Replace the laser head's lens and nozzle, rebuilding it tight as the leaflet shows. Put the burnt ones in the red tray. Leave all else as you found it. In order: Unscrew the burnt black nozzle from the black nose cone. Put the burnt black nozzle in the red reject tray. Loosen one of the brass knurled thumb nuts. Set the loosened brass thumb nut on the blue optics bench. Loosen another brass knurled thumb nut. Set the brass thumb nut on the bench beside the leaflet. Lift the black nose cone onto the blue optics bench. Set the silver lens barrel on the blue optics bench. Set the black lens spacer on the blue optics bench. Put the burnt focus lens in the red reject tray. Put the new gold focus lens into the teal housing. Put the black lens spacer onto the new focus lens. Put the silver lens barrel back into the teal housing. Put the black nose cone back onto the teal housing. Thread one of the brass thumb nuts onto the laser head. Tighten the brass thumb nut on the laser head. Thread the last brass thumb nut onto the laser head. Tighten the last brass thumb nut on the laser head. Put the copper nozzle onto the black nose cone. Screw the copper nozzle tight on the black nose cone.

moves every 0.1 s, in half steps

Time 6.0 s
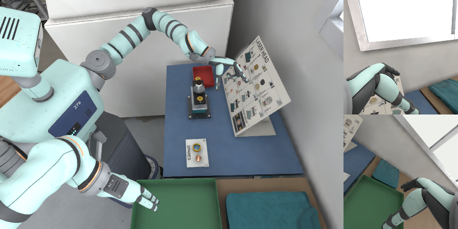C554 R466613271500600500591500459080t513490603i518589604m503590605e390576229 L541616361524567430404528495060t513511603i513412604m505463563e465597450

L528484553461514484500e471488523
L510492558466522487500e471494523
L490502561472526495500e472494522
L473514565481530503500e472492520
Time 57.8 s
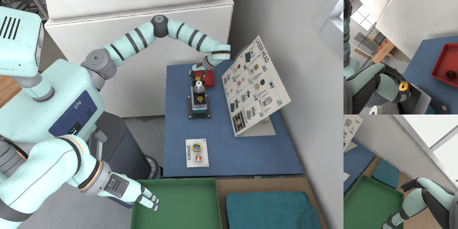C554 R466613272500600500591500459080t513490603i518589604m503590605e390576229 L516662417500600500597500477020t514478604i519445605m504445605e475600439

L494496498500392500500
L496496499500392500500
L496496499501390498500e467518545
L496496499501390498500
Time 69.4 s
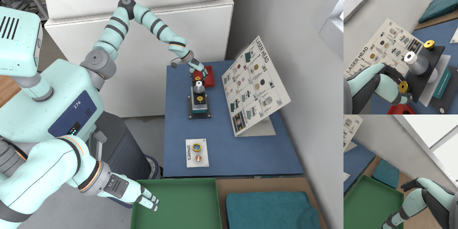C554 R466613271500600500591500459080t513490603i518589604m503590605e390576229 L515661416499600500404499529032t513483605i518439606m503439605e439590465

Lt500495500i500506500
L498498499500498500500t500495500i500506500m500505500
Lt500496500i500501500m500505500
L498496499500496500500t500501500m500505500
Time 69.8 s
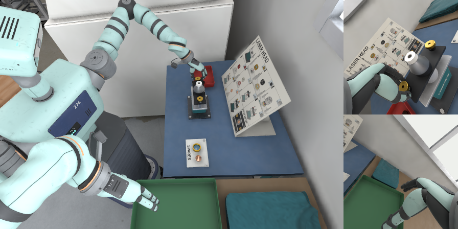C554 R466613271500600500591500459080t513490603i518589604m503590605e390576229 L516661416500600500404500528024t513480605i518442606m503444605e439590465

Lt500497499i500505499m501500500
L496496499501494498500t500490498i499509498m501501499
L496496499501484498500t501487497i499510497m501502498
L496498499500462500500
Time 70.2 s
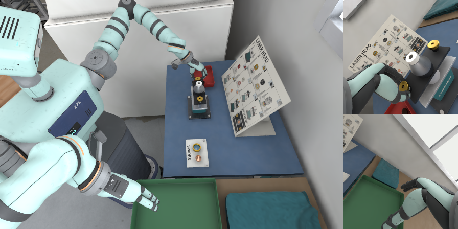C554 R466613271500600500591500459080t513490603i518589604m503590605e390576229 L516662416500600500402500517022t512478604i518444606m504444605e439590465

L498496499499436502500i500510497m500504498
L498496499500412500500t502488497i500511497
L498496499502398499500t503486497i499512497m500505499
L498496499502392501500t503484496i499512497m500505499
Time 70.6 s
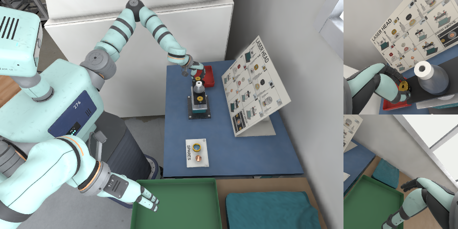C554 R466613271500600500591500459080t513490603i518589604m503590605e390576229 L516661417500600499412499452021t513478604i518444606m504444605e448591461

L498496499502390501500i499513496e582506447
L498496499502390501500t502483495
L498496499502390501500
L496496499502390501500
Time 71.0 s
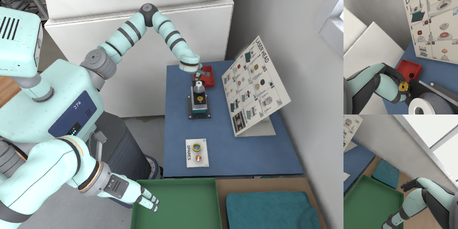C554 R466613271500600500591500459080t513490603i518589604m503590605e390576229 L516661417500600499477499403021t512478605i519445605m503445605e464593450

L496496499502390501500
L496496499502390501500
L496496499500392500500t504483495i498511497
L496496499500392500500
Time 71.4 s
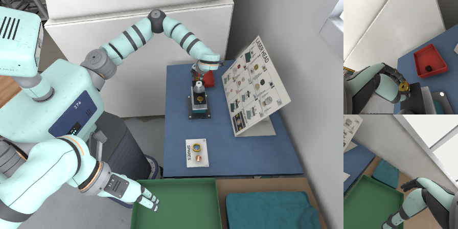C554 R466613271500600500591500459080t513490603i518589604m503590605e390576229 L516661417500600500557500418021t512478604i518445606m503445605e473596441

L496496501500392500500
L496496501500392500500
L496496499500392500500
L496498499500392500500
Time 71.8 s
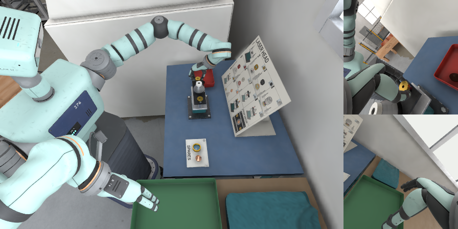C554 R466613271500600500591500459080t513490603i518589604m503590605e390576229 L516661417500600500599500488021t513478604i518444606m503445605e475602440

L496498501500392500500
L496496501500392500500
L496496499501392498500
L496498499501392498500
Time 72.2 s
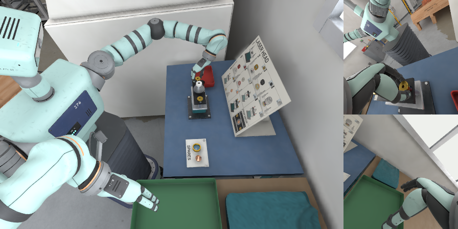C554 R466613271500600500591500459080t513490603i518589604m503590605e390576229 L516661417500600501576500565021t513478604i518444606m503445605e468608449

L496496501499392498500
L496496499499390498500e432460553
L496496499499398498500
L496496499498436499500
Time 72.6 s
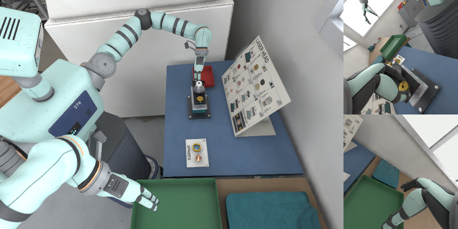C554 R466613271500600500591500459080t513490603i518589604m503590605e390576229 L515661417499600500510500599021t513478604i518444606m503444605e455601460

hold
hold
L498496499501500498500
hold
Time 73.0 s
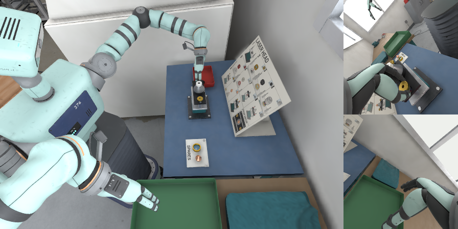C554 R466613271500600500591500459080t513490603i518589604m503590605e390576229 L516661417499600500506500600021t513478604i518444606m503445605e453599461

L496496499
Lt503488497i499510497m500503499
Lt501496499i500503499m500501499
L498496499500502500500t500501500i500499500m500499500
L496496499500506500500t500501500i500499500m500499500
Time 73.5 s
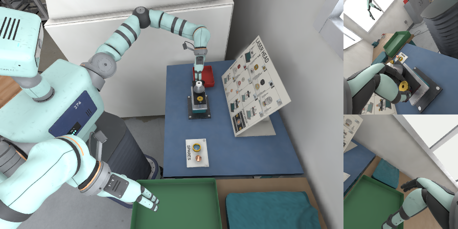C554 R466613271500600500591500459080t513490603i518589604m503590605e390576229 L516661417499600500507500600024t513480605i518443606m503444605e453599461

L496496499501514498500t500502500i500498500m500498500
L496498499501540498500t500502500i500498500m500497500
L498498499500570500500t500505500i500493500m500494500
L498498499500592500500t500504500i500495499
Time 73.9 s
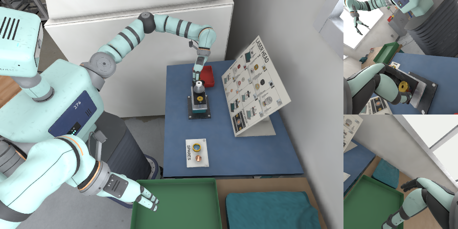C554 R466613271500600500591500459080t513490603i518589604m503590605e390576229 L515661417500600499545500589032t513483605i518438606m503439605e458605458

L499498498502604501500
L497496495502608501500
L497494495502610501500
L497494497502610501500i500501500
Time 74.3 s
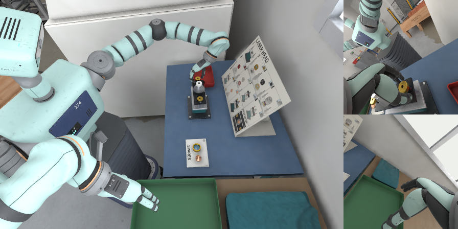C554 R466613271500600500591500459080t513490603i518589604m503590605e390576229 L516662417500600499596500529035t513484605i518436605m503437605e471608446

L497494497502610501500
L497494497502610499500
L496496499502610499500
L496496499502610501500
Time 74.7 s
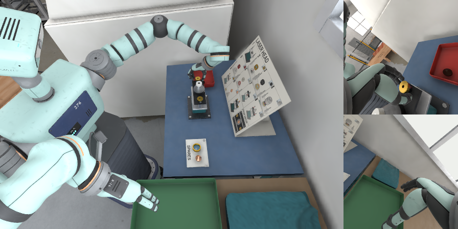C554 R466613271500600500591500459080t513490603i518589604m503590605e390576229 L516661417500600500586500448035t513485605i518437605m503437605e475601439

L496496499502610501500
L498496499500610500500
L498496499500608500500
L496496499500608500500
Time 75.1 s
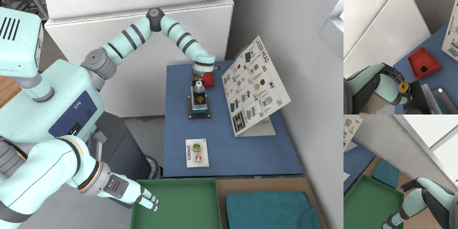C554 R466613271500600500591500459080t513490603i518589604m503590605e390576229 L516661416500600500518500402035t513485605i518437605m503437605e471595442

L496496499500608500500
L498496501500606500500
L498496501498608499500
L498496499498608499500
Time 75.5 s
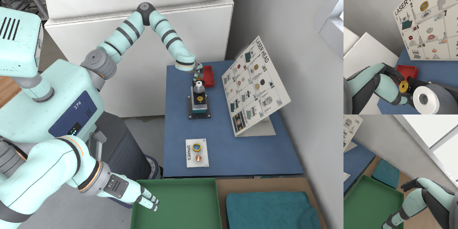C554 R466613271500600500591500459080t513490603i518589604m503590605e390576229 L516661417499600500439500420035t513485605i518437605m503437605e461593453

L498496499498608499500
L498496499498608499500
L498496501498606499500
L498498501498606501500
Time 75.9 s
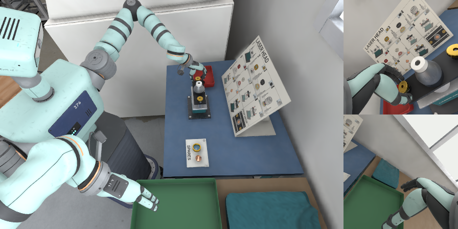C554 R466613271500600500591500459080t513490603i518589604m503590605e390576229 L515661416499600502400499491035t513485605i518437605m503437605e445591463

L498498501496600501500
L499494502496562499500
L501492502497520497500
hold
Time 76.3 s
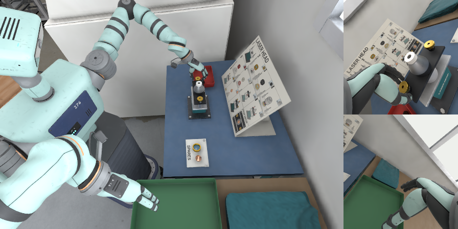C554 R466613271500600500591500459080t513490603i518589604m503590605e390576229 L516661416500600501404500529035t513485605i518437605m503437605e439590465

hold
L498498501t500497500i500502500m500502500
L499498502t500495500i500504500m500505500
L500496500500498500500t500495500
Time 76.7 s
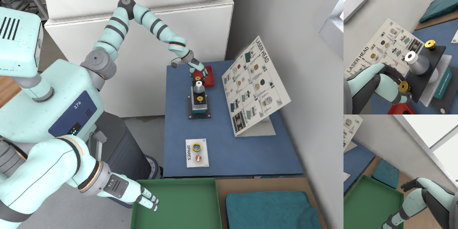C554 R466613271500600500591500459080t513490603i518589604m503590605e390576229 L516661417500600500404500528029t513482605i518440605m503440605e438590465

L498496499500496500500t500495500i500504500m500505500
Lt500496500i500504500m500505500
L498496499500498500500t500501500i500504500m500505500
L498496499500494500500i500499500m500505500
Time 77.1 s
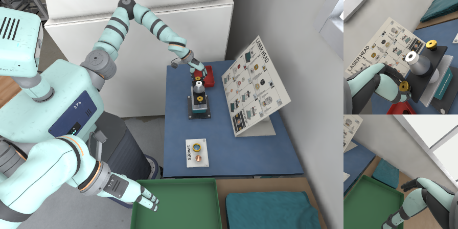C554 R466613271500600500591500459080t513490603i518589604m503590605e390576229 L516661417500600500403500526024t513481605i518443605m503445605e439590465

L496496499500484500500t500495499i500502500m501500500
L496498499500462500500t501487497i499505499m500501499
L496498499500436500500t501483496i499509498m500504498
L499496498500412500500t502484496i499510497m500506498
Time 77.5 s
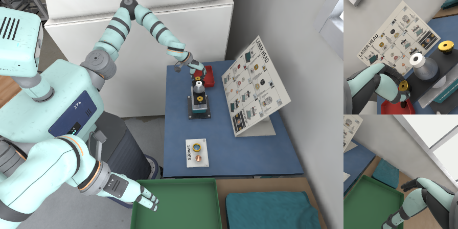C554 R466613271500600500591500459080t513490603i518589604m503590605e390576229 L515661417499600500401499490021t512477604i518443605m503445605e441590464

L501496498500396500500
L501496498502392499500e580510457
L501496498502390499500
L500496500502390501500
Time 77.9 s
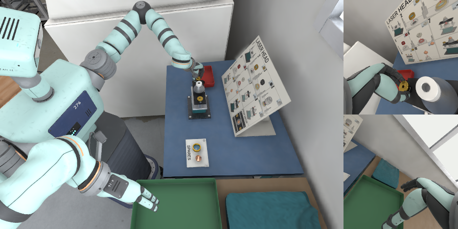C554 R466613271500600500591500459080t513490603i518589604m503590605e390576229 L516661417500600499440499420021t511478604i518444605m503446605e456592456

L500496500502390501500
L500496500502388501500t504484495m500504498
L500496500502390501500
L498496499502390501500
